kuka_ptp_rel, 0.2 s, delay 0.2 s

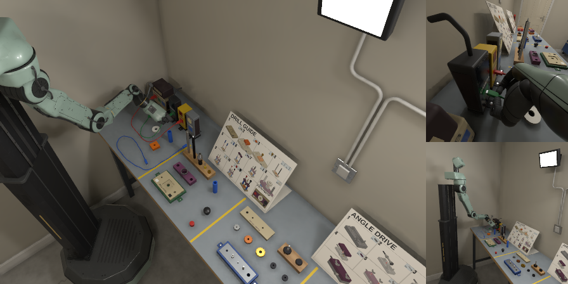R joints -73 22 56 -48 -80 143, 415 491 40, 41 35 -84, 65 -76 0, 0, tips 22 42 127, 25 68 130, 8 53 78, -14 50 70. Torso joints 825. Base. Camera 741 -776 1379, -4 63 -77, 100 6 0

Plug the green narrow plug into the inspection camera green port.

PTP_REL {A1 0.49, A2 2.23, A3 -1.68, A4 2.14, A5 -2.93, A6 -2.89}
SET_ring({ring_x 0.0, ring_y 1.9, ring_z -0.5})
